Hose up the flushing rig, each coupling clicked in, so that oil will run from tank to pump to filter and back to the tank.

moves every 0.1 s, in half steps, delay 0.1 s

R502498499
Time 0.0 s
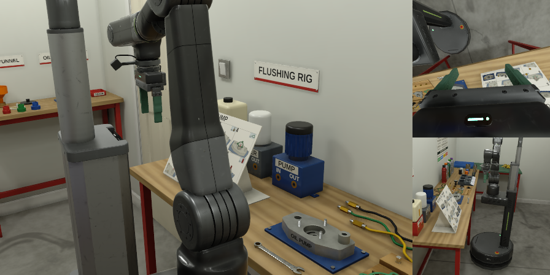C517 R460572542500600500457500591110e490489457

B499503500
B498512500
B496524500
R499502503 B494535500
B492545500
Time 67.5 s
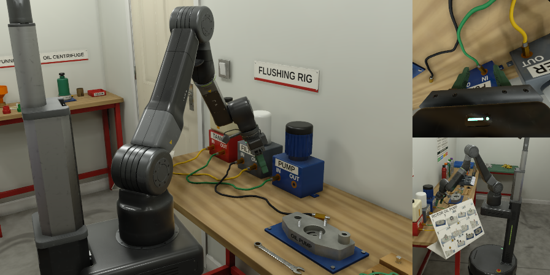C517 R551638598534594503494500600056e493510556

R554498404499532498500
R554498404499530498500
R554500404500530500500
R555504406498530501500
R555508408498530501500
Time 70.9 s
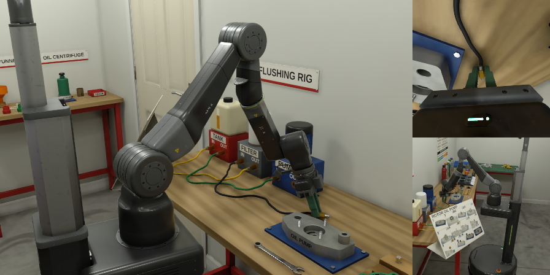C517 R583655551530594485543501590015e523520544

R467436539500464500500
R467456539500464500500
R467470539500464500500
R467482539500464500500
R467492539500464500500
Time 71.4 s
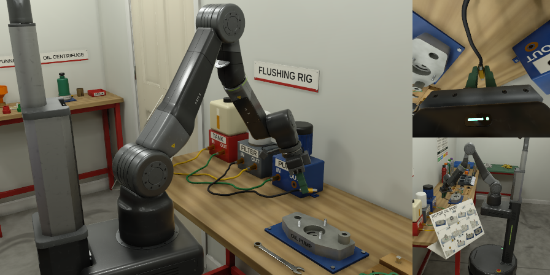C517 R575640561534594496512500599015e509509541

R465500540500464500500
R464506538501462502500
R464512538501462502500
R466516537502464499500
R471522539502464499500
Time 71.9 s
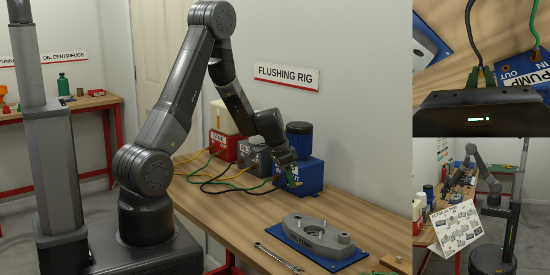C517 R566640572533594507478500598015e504507544

R477526536501464502500
R485532535501464502500
R493532534500466500500
R498520521500478500500
hold
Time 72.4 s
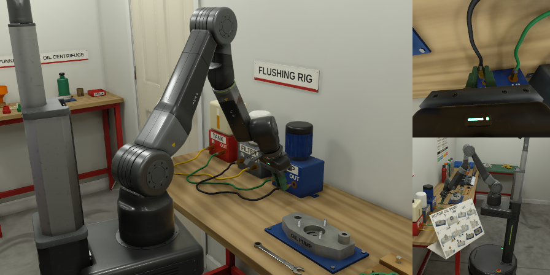C517 R561648582529594518448500585015e506512551

hold
hold
hold
hold
R509500505
R518500512
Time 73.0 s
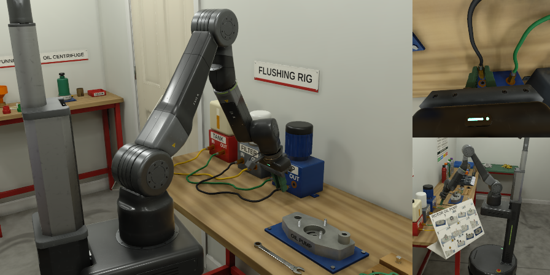C517 R561649583528594519445500583015e506513551

R520500511
R517498508
R517496508501500497500
R518496512503500497500
R522498514503500497500
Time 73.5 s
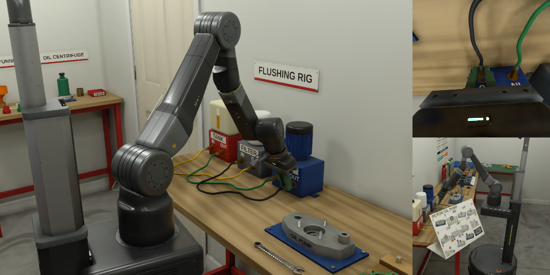C517 R566649586528594519445500583015e508514552

R524498515503500497500
R528498518504500494500
R534498522
R531498521506500493500
hold
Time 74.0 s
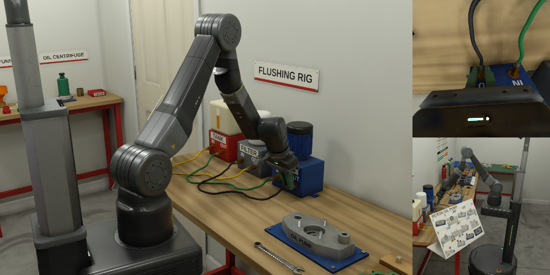C517 R568649587528594518445500583015e509516553

hold
R510498507503500497500
R497498497500500500500
R493498494
R493498494
hold
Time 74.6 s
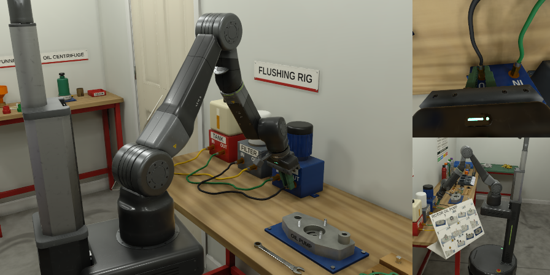C517 R568649587528594518445500584015e509515553

hold
R494498496501500502534
hold
hold
hold
R497498497
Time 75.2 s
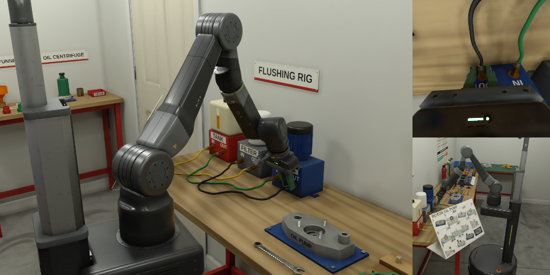C517 R568649587528594519445500584032e509515553

hold
R488478499500498500500
R469440498501496502500
R448416506503492503500
R434418518506488504500
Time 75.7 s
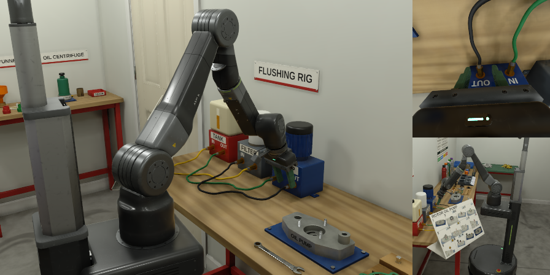C517 R565643587527594519444499583049e505511550

R423432534507484506500
R418446547508482508500
R414454553510480507500
R413458556510478507500
R411458557509478509500
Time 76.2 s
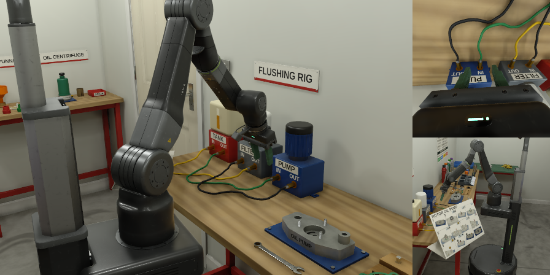C517 R545626596519594529433491573049e488500542

R411458557509478509500
R411458557509478509500
R411458557509478511500
R411460557509478511500
R413460556509478509500
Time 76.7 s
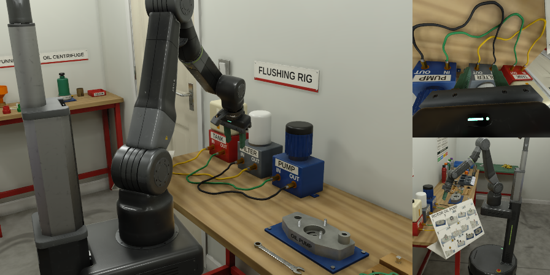C517 R521615611505592538421480558049e477495538

R412460554507478510500
R410458555507478512500
R410458555507478512500
R412458554507478510500
R412458554507478510500
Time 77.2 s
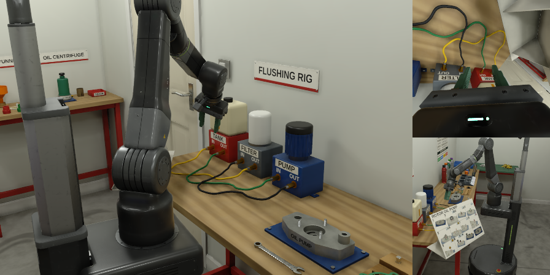C517 R497605626488589543413470539049e470494537

R412458552507478512500
R412458552506478513500
R413458551506478513500
R412462554506478513500
R412466552505478511500
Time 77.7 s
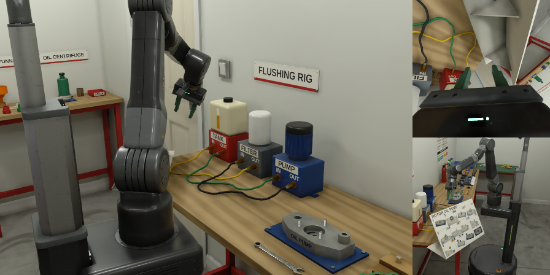C517 R474594641471585544411459520049e465495540

R410474553505478511500
R409484556503480512500
R429494542502484510500
R465498520502492505500
hold
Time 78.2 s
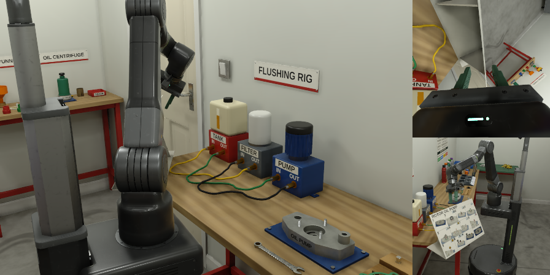C517 R451589655455581539413451502049e461499550

hold
R501498497
hold
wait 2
R503498497
hold
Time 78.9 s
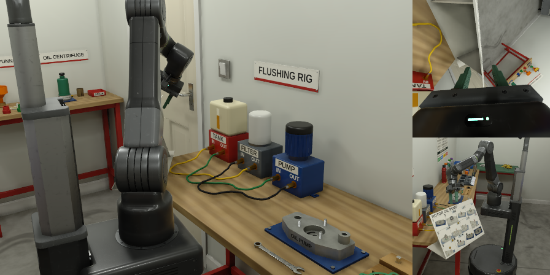C517 R450588656454580540413450501049e461499550

hold
hold
R483526510
R467552523
R462564528
R467554523
